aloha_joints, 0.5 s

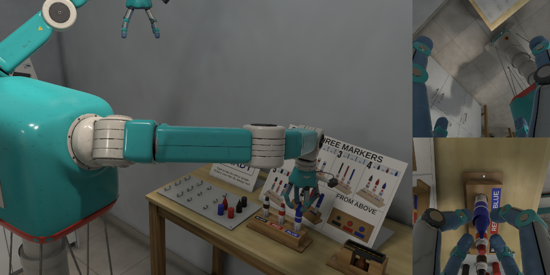R joints 65 73 -77 64 98 -75 -125, 504 -546 131, -1 -1 -100, -62 78 0, 32, tips 0 -22 123, 22 0 123, 0 23 123, -22 0 123. L joints 139 13 -136 18 -13 116 -61, 476 50 578, 0 0 -100, 0 -100 0, 126, tips 0 73 123, 73 0 123, 0 -73 123, -73 0 123. Torso joints 493. Base. Camera -488 -851 751, 77 51 -38, 56 -83 3
[2.426, 0.224, -2.367, 0.309, -0.219, 2.030, -1.060, 1.00, 0.000, 0.073, 0.123, 0.073, 0.000, 0.123, 0.000, -0.073, 0.123, -0.073, 0.000, 0.123, 1.143, 1.269, -1.352, 1.113, 1.714, -1.314, -2.183, 0.25, 0.000, -0.022, 0.123, 0.022, 0.000, 0.123, 0.000, 0.023, 0.123, -0.022, 0.000, 0.123, 0.493, 0.000, 0.000, 0.000]

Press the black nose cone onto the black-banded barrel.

[2.429, 0.227, -2.367, 0.318, -0.219, 2.025, -1.059, 1.00, 0.000, 0.073, 0.123, 0.073, 0.000, 0.123, 0.000, -0.073, 0.123, -0.073, 0.000, 0.123, 1.241, 1.228, -1.362, 1.333, 1.668, -1.358, -1.924, 0.26, 0.000, -0.022, 0.123, 0.023, 0.000, 0.123, 0.000, 0.023, 0.123, -0.023, 0.000, 0.123, 0.494, 0.000, 0.000, 0.000]
